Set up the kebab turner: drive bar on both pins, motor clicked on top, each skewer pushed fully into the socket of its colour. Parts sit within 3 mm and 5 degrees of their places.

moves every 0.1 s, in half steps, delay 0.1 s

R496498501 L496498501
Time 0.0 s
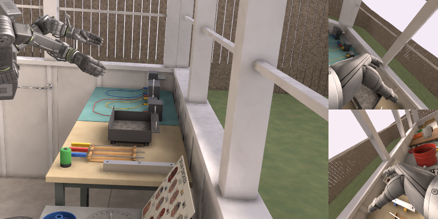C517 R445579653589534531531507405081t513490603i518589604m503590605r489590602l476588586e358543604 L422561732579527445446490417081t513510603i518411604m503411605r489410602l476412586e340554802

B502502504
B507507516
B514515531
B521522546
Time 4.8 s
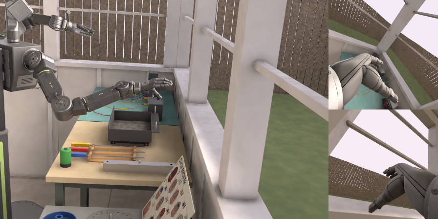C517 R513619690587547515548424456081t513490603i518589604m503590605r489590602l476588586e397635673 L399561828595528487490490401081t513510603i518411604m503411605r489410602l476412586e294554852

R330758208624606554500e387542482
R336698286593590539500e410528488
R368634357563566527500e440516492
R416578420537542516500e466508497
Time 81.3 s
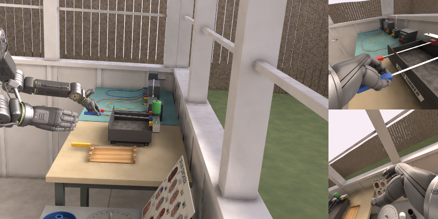C517 R438590516520534592598500478064t513501605i518578606m503578605r490578602l477579590e335586460 L427661743555584502504500400011t513477604i520453606m506453605r491464547l482465543e335610689

L504510499502500494500
L508504500
L511500499
L513498499
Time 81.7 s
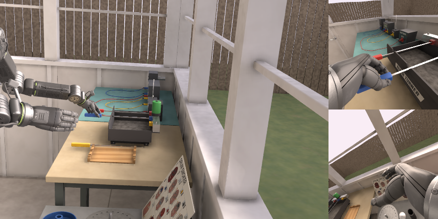C517 R438590516520534592598500478064t513501605i518578606m503578605r490578602l477579590e335586460 L427663743557582502504500400011t513477604i520453606m506453605r491464547l482465543e336612687

L513498499
L508498500t504472489i497513494m498512494
L496498499
L496498499
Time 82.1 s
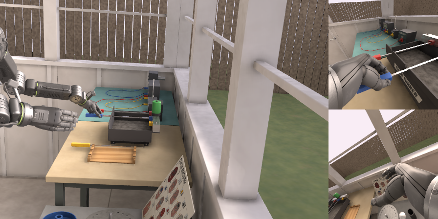C517 R438590516520534592598500478064t513501605i518578606m503578605r490578602l477579590e335586460 L429663743557582502504500400011t513477604i520453605m506453605r491464547l482465543e338612687

hold
hold
hold
hold
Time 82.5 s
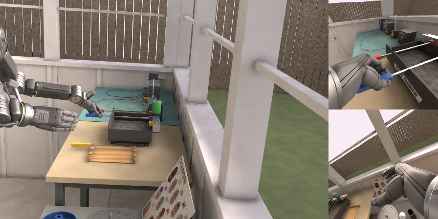C517 R438590516520534592598500478064t513501605i518578606m503578605r490578602l477579590e335586460 L429663743557582502504500400011t513477604i521453605m505453605r491464547l482465543e337612687

L496498499
Lt503479493i497510496m499508496
L494500500499500502500t501493499i499503499m500503499
Lt500501500i500499500m500499500
L496498499498500508500t500501500
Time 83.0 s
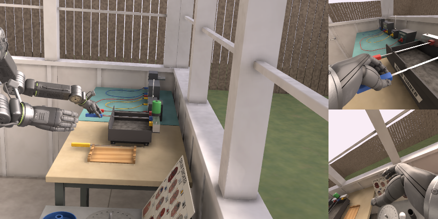C517 R438590516520534592598500478064t513501605i518578606m503578605r490578602l477579590e335586460 L428663743557582502504500400013t513478605i520452605m505452605r491464547l482465543e337612687

L496498499499500510500t500501500i500498500m500498500
L498498499499500512500t500502500i500498500m500498500
L500498500499500512500t500505499i500493499m500493499r500500501l500501501
Lt500507500i500488500m500489500r500502503l500500502
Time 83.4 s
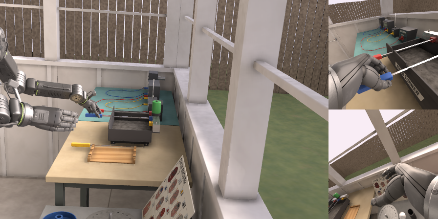C517 R438590516520534592598500478064t513501605i518578606m503578605r490578602l477579590e335586460 L428663743552585502504500400017t513480605i521450606m505450606r491464547l482465543e338611688

Lt500504500i500490500m500490500r500501505l500501503
Lt499500500i499494500r500501503l501502503
Lr500500502l501502504
Lt500498500r500500502
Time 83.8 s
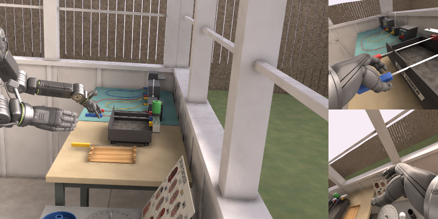C517 R438590516520534592598500478064t513501605i518578606m503578605r490578602l477579590e335586460 L428663743550587501504499400032t513484604i520439605m505439605r492466552l482467547e339610689

Lt500499500l500500503
Lr500500502
Lr500500502
L496488499i500499500m500499500
L494470500
L489446493t500502500i500498500m500498500r500500501
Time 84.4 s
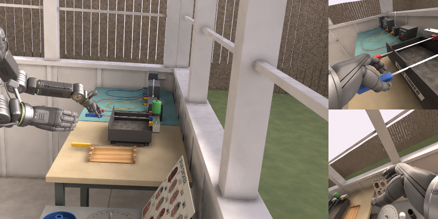C517 R438590516520534592598500478064t513501605i518578606m503578605r490578602l477579590e335586460 L428663743550587501504499400031t513483605i520439605m505439605r492466555l482467550e339610689

L486426484
L484430459e458488511
L484458421501500498500e456506493
L484492390e458526470
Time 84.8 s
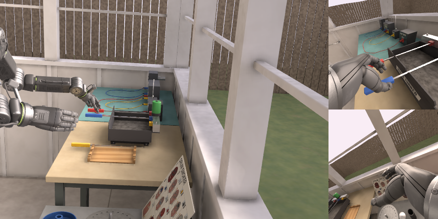C517 R438590516520534592598500478064t513501605i518578606m503578605r490578602l477579590e335586460 L426653741550587502504500400035t512484604i520437605m505437605r492466555l482467550e334608691

L484520374499500496500e463540453
L484536367499500496500e467546444
L484546367499498496500e471548436
L483548369499498496500e475546431
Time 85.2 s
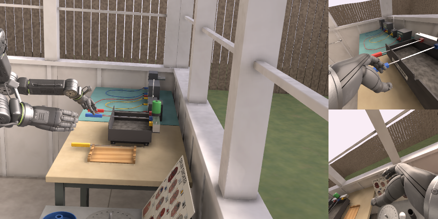C517 R438590516520534592598500478064t513501605i518578606m503578605r490578602l477579590e335586460 L424654723551586502504500400035t512485604i520437605m505437605r492466556l482467550e328613685

L485550370500500494500e478544428
L486548374499500496500e482540429
L486546382499500496500e485536432
L488538399e489530441
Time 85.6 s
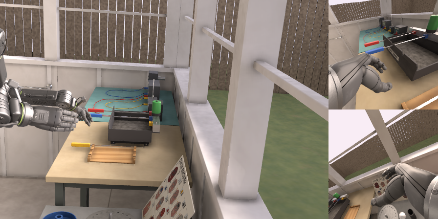C517 R438590516520534592598500478064t513501605i518578606m503578605r490578602l477579590e335586460 L422662702553585502505500400035t512485604i520437605m505437605r492466556l482467550e324620674

L490530421499500496500e492522454
L494520447499500498500
hold
hold
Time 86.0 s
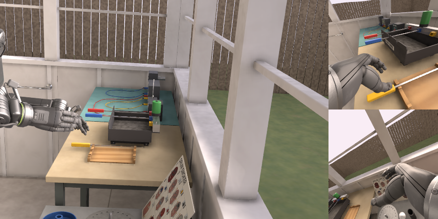C517 R438590516520534592598500478064t513501605i518578606m503578605r490578602l477579590e335586460 L421667687555584503505500400035t512485604i520437605m505437605r492466556l482467550e322625665

L498502499
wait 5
L497500503
hold
hold
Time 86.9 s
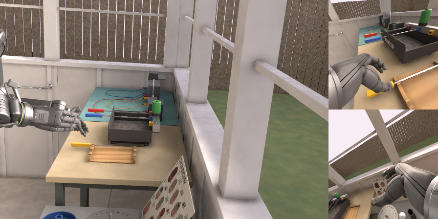C517 R438590516520534592598500478064t513501605i518578606m503578605r490578602l477579590e335586460 L421668686555584502505499400035t512485604i520437605m505437605r492466556l482467550e322625665

hold
L499514502
L501528502
L506544502
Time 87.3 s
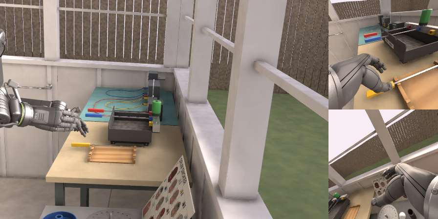C517 R438590516520534592598500478064t513501605i518578606m503578605r490578602l477579590e335586460 L421669686555584502505499400035t512485604i520437605m505437605r492466556l482467550e322625665

L506552502t500499500m500501500
L506554502i500501500
L504550501502500501500i500502500
L504542501t500495499m500502499
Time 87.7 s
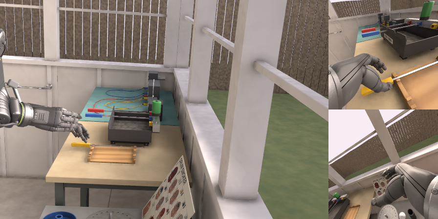C517 R438590516520534592598500478064t513501605i518578606m503578605r490578602l477579590e335586460 L422678686555584502505499400034t513484604i520437605m505437605r492466556l482467550e325626662

L501534502t500499500i500501500m500501500
L499522502
L498512501
hold
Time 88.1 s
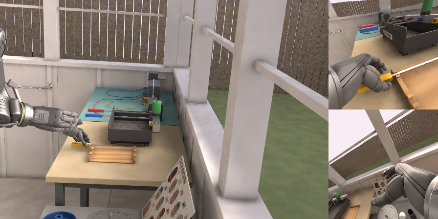C517 R438590516520534592598500478064t513501605i518578606m503578605r490578602l477579590e335586460 L423683687554584503505500400031t512482604i520439605m505438605r492466556l482467550e327627661

Lt500498500i500502500m500503500
Lt500495500i500504500m500505500
Li500504500m500505500
Lt500496500i500504500m500505500
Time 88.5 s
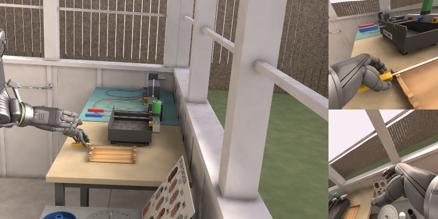C517 R438590516520534592598500478064t513501605i518578606m503578605r490578602l477579590e335586460 L423683687554584503505500400026t512480604i520441605m505442605r492466556l482467550e327627660

Lt500496500i500504500m500505500
Lt500496500i500504500m500505500
Lt500496500i500504500m500505500
Lt500501500i500504500m500505500
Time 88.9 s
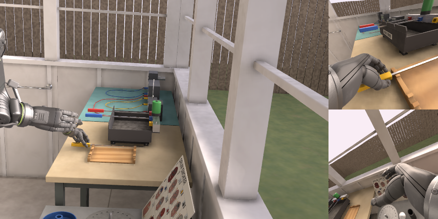C517 R438590516520534592598500478064t513501605i518578606m503578605r490578602l477579590e335586460 L423683687554584503505500400017t513476605i520446605m505448605r492466556l482467550e327627660

Li500504500m500506500
Li500504500m500500499
Li500505500
Li500505500
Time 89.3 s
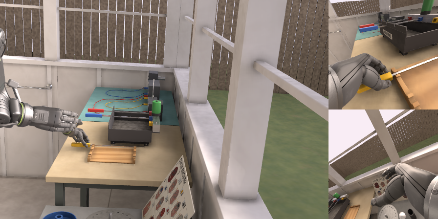C517 R438590516520534592598500478064t513501605i518578606m503578605r490578602l477579590e335586460 L423683687554584503505500400016t513479605i520450605m505450606r492466556l482467550e327627660

Lt500494499i500502499m500503499
Lt501483495i499505497m500508497r500500498l500500499
Lt503474490i498509495m499512495l500500498
Lt503472489i497512495m499512495r500500497l501500498
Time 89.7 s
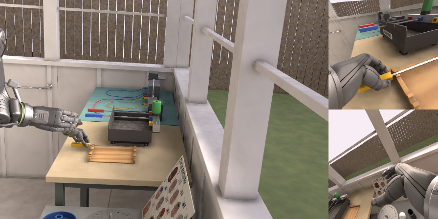C517 R438590516520534592598500478064t513501605i518578606m503578605r490578602l477579590e335586460 L423683687554584503505500400012t513476604i520451605m505451605r492466555l482467549e327627660

Lt503474490i497513495m499512494l501500498
Lt503475490r500500498l501499498
Lr500500498
Lr500500498l500500498
hold
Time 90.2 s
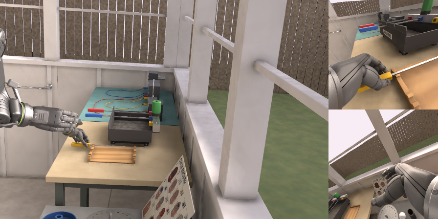C517 R438590516520534592598500478064t513501605i518578606m503578605r490578602l477579590e335586460 L423683687554584503505500400011t513475604i519451605m504451605r492466551l483466546e327627660

Lr500500498l500500498
hold
L498490501e498496508
L498470501t502475490r500499498l500499498e493494512
L497444505499500496500e485490519
L495416509500500492500e475488522
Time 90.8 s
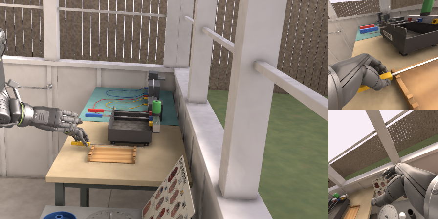C517 R438590516520534592598500478064t513501605i518578606m503578605r490578602l477579590e335586460 L423681687554584503505500400011t512475604i519451605m504451605r492466548l482466544e327627661

L493394519500500485500e467482531
L490378528501500480500e462478535
L490382547501500482500r500499499e465472545
L491398572e475466555
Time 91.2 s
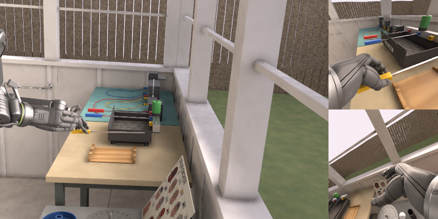C517 R438590516520534592598500478064t513501605i518578606m503578605r490578602l477579590e335586460 L422664690561580503505500400011t512475604i519451605m504452605r492465548l482465543e322624666

L494424600501500496500e491462566
L497452619500500506500e503456573
L499476626499500512500e518456573
L502494618499500518500e528458565
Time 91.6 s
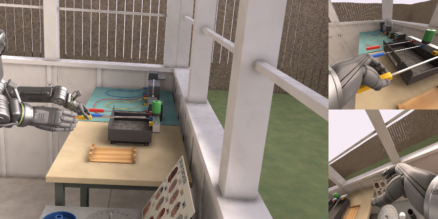C517 R438590516520534592598500478064t513501605i518578606m503578605r490578602l477579590e335586460 L421653705561579503505500400011t512475604i519451605m504452605r492464547l482465543e319619675

L503506596499500520500
L506514564501500521500
L505514535500500515500
hold
